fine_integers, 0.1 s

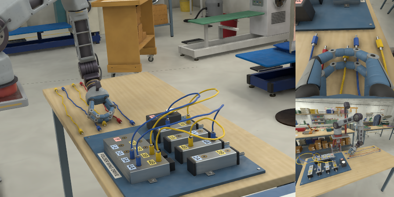R 573 87 6, 0 -73 -68, -100 0 1, 0, tips 18 -4 131, 18 5 132, -18 8 131, -18 -6 131. Base. Camera 151 -1615 661, 32 89 -31, 93 -36 -7
57278,8715,615,17373,-17348,7487,0,1842,-413,13101,1842,451,13166,-1842,834,13091,-1842,-650,13075,0,0,0

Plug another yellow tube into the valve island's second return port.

57284,8696,849,17367,-17344,7514,53,1842,1984,10724,1842,-3147,9369,-1842,-2738,9536,-1842,2827,9520,0,7,0
